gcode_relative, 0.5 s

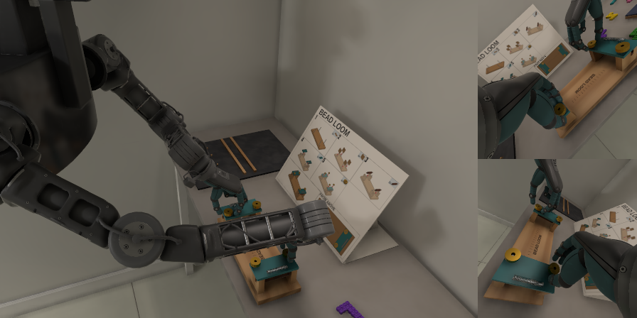R 615 -59 98, 0 -1 -100, -26 97 0, 31, tips 15 24 124, 24 69 126, 6 70 125, -10 40 66. L 440 72 98, 0 1 -100, -97 -26 0, 31, tips 16 -23 124, 24 -69 126, 6 -70 125, -10 -40 66. Base. Camera 586 -791 866, -11 82 -56, 99 14 0

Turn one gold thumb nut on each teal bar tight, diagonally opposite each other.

T1 G91 G1 X0.0 Y0.0 Z0.0 A0.0 B0.0 C0.0 S20.1
T1 M100 (thumb) 0.1 -1.1 0.1
T1 M100 (index) 0.1 -5.2 -0.2
T1 M100 (middle) 0.0 -6.1 0.0
T2 G91 G1 X0.0 Y0.0 Z0.0 A0.0 B0.0 C0.0 S6.1
T2 M100 (thumb) -0.6 -2.3 0.1
T2 M100 (index) -0.8 0.9 -0.5
T2 M100 (middle) 0.0 6.8 0.1
